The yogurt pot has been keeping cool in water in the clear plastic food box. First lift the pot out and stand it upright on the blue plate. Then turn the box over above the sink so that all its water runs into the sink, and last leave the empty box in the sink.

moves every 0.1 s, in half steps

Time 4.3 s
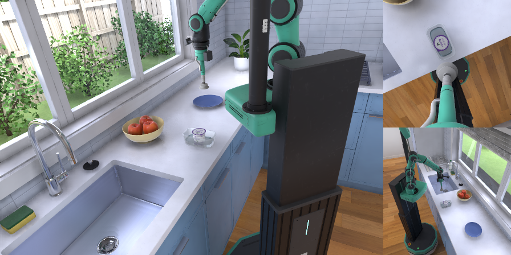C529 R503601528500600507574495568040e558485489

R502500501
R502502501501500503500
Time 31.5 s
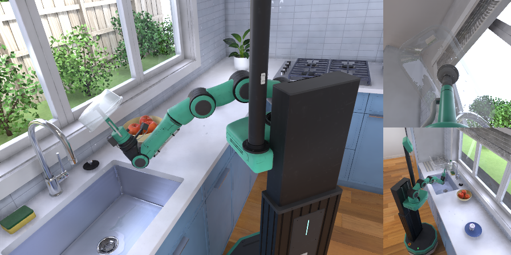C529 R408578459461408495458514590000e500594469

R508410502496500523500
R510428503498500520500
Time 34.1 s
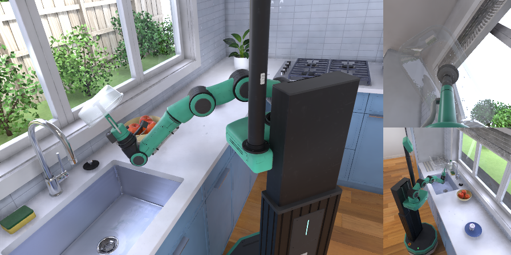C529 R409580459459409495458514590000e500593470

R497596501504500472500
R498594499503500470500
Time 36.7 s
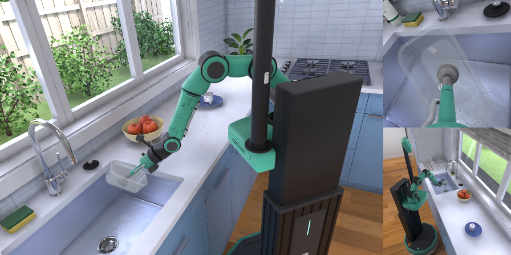C529 R413670458420559490508527596000e509564470

R529582497503500465500
R529580497505498466500
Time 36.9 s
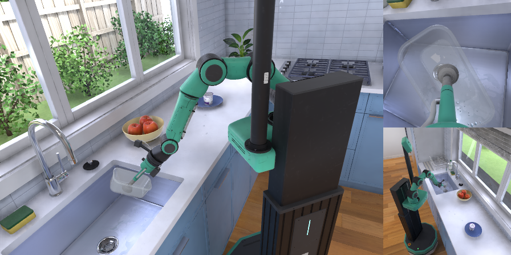C529 R417679458429570491512525596000e508566469

R529576497507498467500
R521556500504500475500
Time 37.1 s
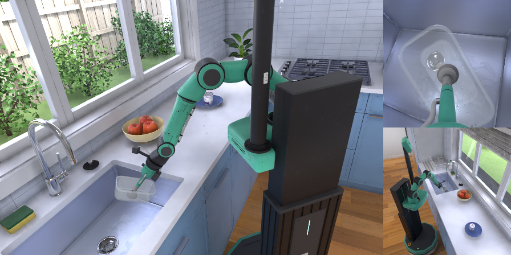C529 R419686457437577492513522597000e506569469

R513538500502500483500
R509530500502498488500
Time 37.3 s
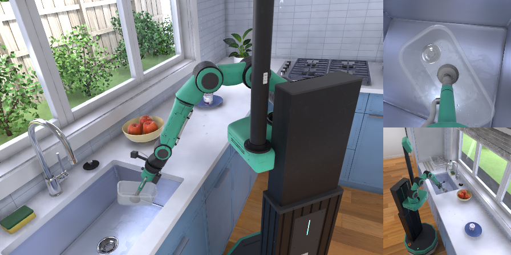C529 R422692457445583493515518597000e505571468

R508530498501498489500
R508534498500500488500
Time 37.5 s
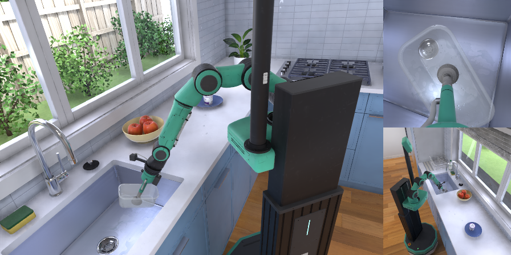C529 R423696457449586493515517597000e504573468

R513552498503500481500
R516574500504500475500
